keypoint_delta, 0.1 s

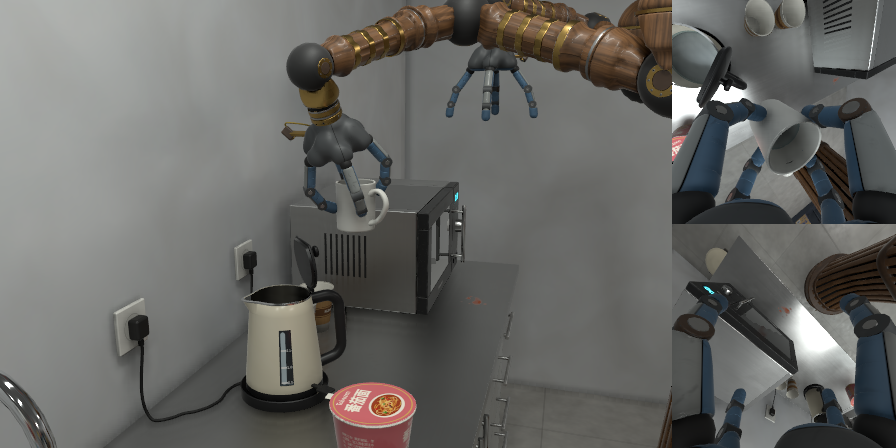R 413 115 1749, 0 100 0, -33 0 -94, 195, tips 0 -110 179, 109 0 179, 0 109 179, -109 0 179. L 33 244 1255, 28 89 37, -21 -32 92, 75, tips 0 47 178, 46 0 178, 0 -47 178, -49 -1 178. Camera 644, 0 23 97, 100 2 0

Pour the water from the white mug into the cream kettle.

R500500500 L457467488514506482495496507t500470487i458498479m501544478r542505480
